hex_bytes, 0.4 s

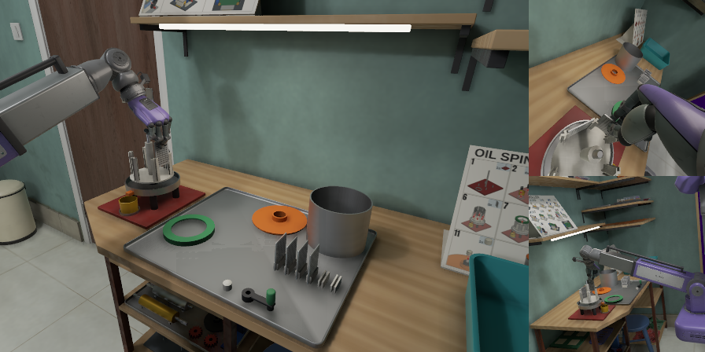R -287 276 871, -4 98 18, 91 11 -40, 0, tips 15 39 122, 21 53 121, 5 52 122, -9 31 78, -18 32 70. Base. Camera 484, 1 39 92, 100 -3 0

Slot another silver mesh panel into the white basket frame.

7CA830996800800800FFF800800800800800800800800800800800800800800800800800800
